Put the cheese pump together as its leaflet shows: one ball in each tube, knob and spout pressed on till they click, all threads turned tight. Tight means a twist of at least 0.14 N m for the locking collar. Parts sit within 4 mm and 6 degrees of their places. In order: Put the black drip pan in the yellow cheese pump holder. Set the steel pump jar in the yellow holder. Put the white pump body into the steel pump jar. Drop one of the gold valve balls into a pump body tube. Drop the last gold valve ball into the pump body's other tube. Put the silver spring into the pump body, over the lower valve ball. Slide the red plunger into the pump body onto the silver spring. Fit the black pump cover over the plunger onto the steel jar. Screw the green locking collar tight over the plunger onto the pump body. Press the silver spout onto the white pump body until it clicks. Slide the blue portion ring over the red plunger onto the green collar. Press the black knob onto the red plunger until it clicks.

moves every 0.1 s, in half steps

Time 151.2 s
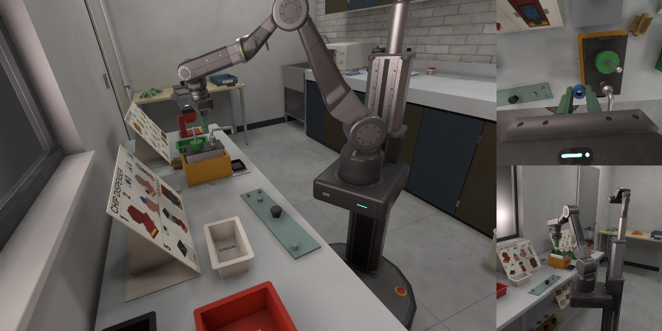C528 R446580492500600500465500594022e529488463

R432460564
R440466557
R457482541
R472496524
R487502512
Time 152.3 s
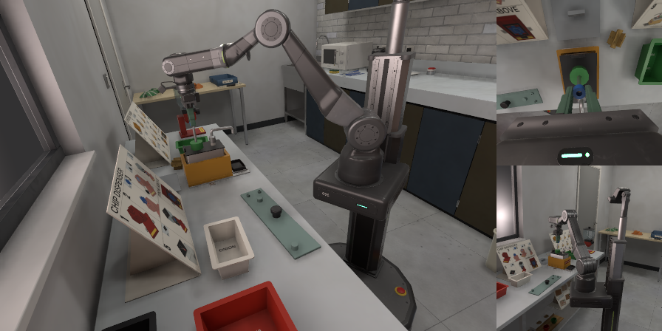C528 R433578504500600500465500594022e517498470

R503522499
R503532499
R503544499
R503556499
R502556501
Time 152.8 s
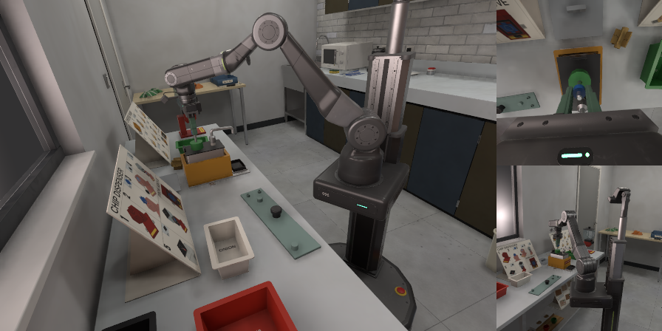C528 R433588504500600500465500594022e515500470

R502544501
R503528499
R503514499
R503504499
hold
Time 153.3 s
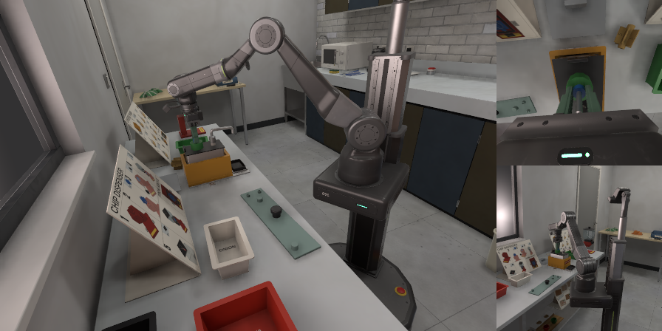C528 R433595504500600500465500594022e513502470

hold
R503498499500500500514
hold
hold
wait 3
R502480501
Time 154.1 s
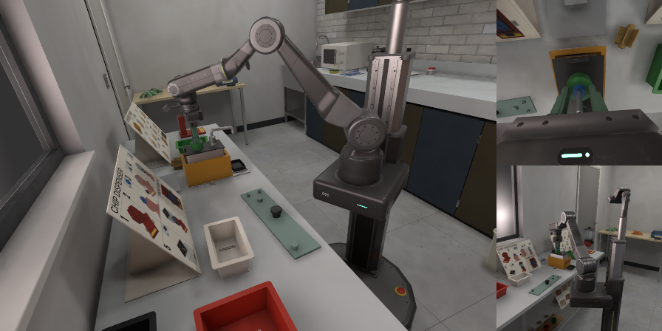C528 R433595504500600500465500594036e513502470

R502460501
R503434499
R504414496500500500518
R514408485
R528424471
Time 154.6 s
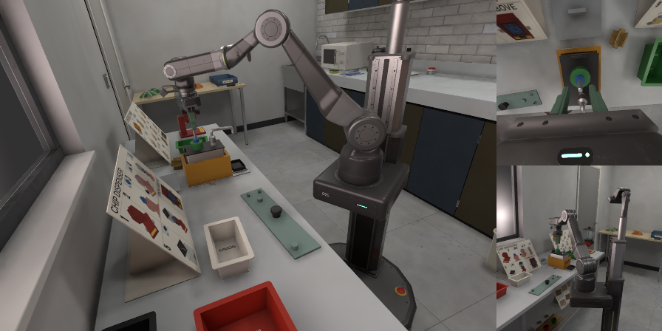C528 R434578503500600500465500594036e518497469

R547470450
R563516433
R569542425
R570546427
R570548427
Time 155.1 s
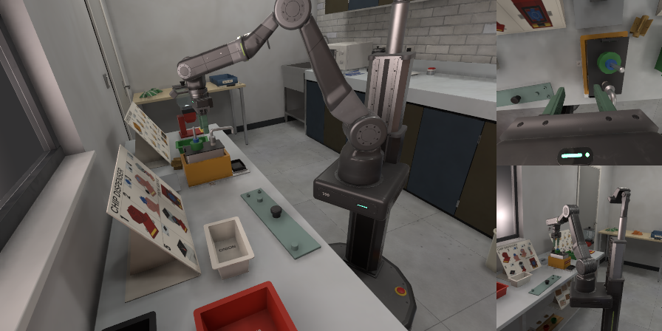C528 R449581486500600500465500594054e532486461

R568548427
R569546425
R569546425
R570546427
R570548427
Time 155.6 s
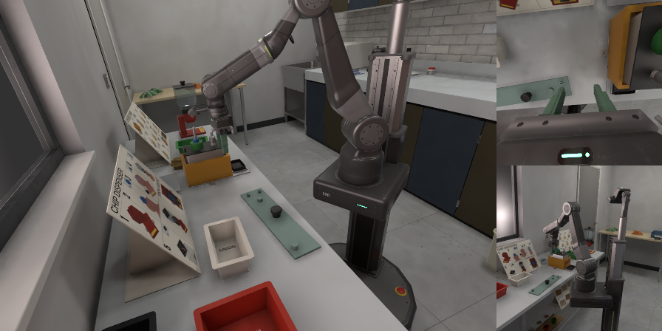C528 R468594467500600500465500594054e542481453

R568548427
R568548427
R568546427
R570546427
R568548427
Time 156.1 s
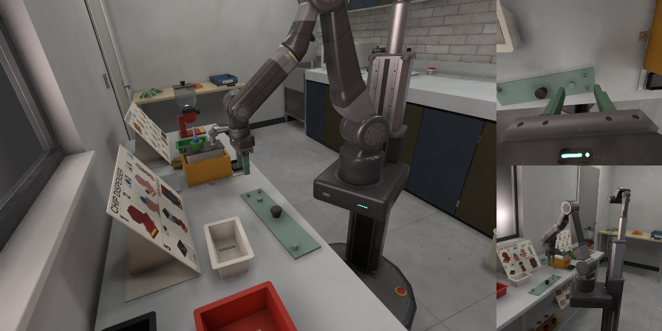C528 R485607447500600500465500594054e547479445

R569548425
R569548425
R567548428
R562546435
R554544442
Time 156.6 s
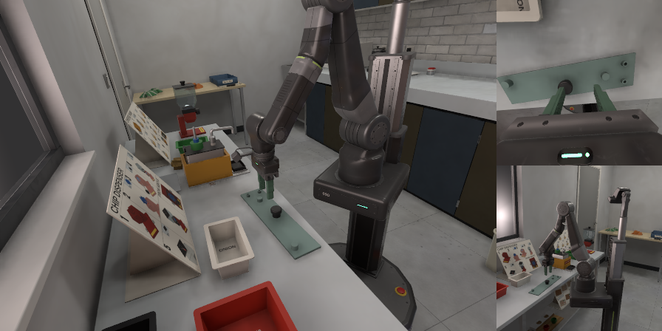C528 R503620429500600501465499594054e548480434

R538538461
R521530479
R508516493
hold
hold
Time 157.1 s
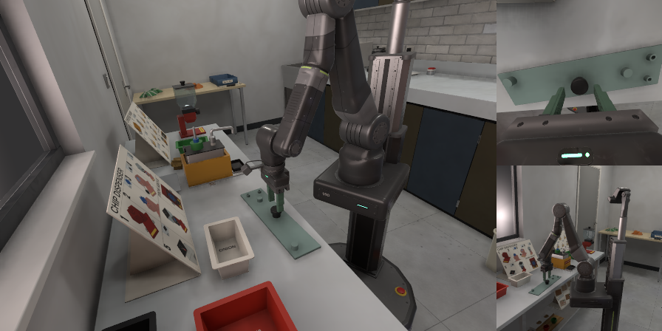C528 R508627423500600500465500594054e545483427

hold
hold
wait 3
R502516501
R502532501
R502538501
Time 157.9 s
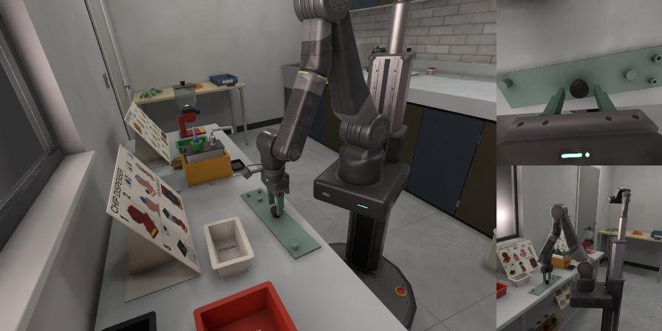C528 R508631423500600500465500594054e542485425

R502534501
R502520501
hold
hold
hold
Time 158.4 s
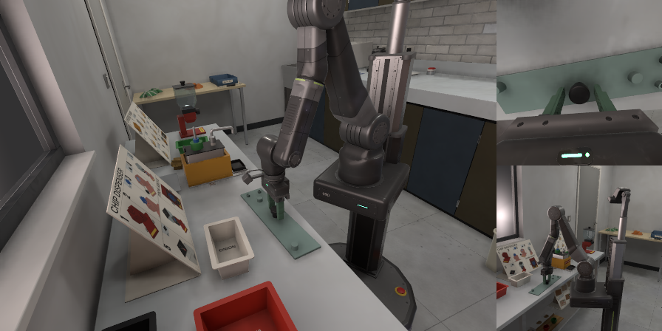C528 R508635423500600500465500594054e538488423

hold
R502500501500500500460
R502500501500500500460
R502498501500500500460
R502498501
R502498501500500500460
hold
R500490500
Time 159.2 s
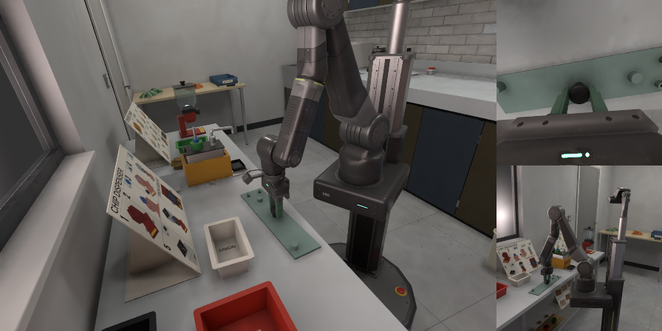C528 R508635423500600500465500594036e538488423

R500474500
R497452505
R489432517
R472424533
R454432553
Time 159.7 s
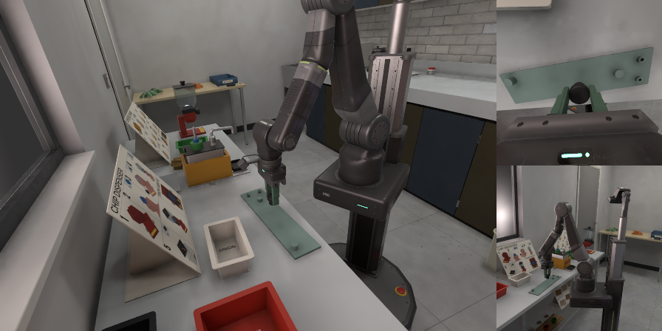C528 R505621426500600500465500594036e548481432

R440444566
R435452573
R434454574
R434454574
R434454574
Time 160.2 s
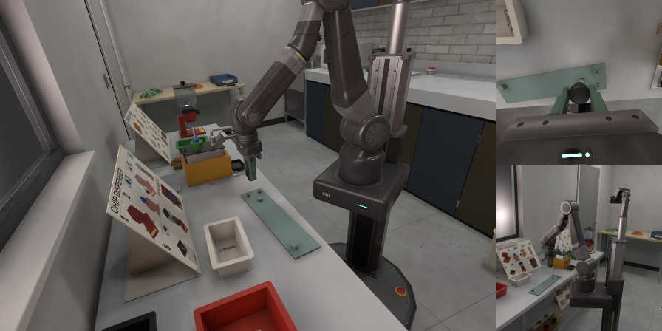C528 R488608445500600499465501594036e548479445

R434454574
R433454572
R435456573
R435456573
R435454573
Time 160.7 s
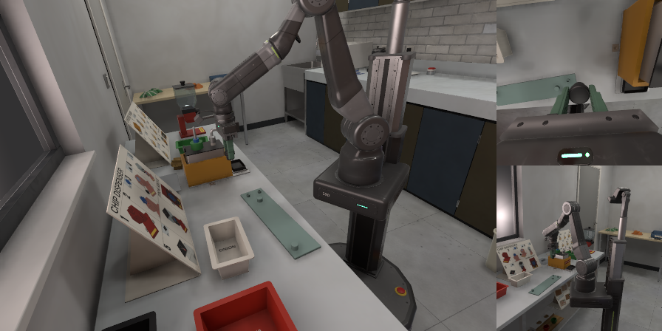C528 R470596465500600500465500594036e542481452

R436452571
R436454571
R435454573
R435454573
R435454573
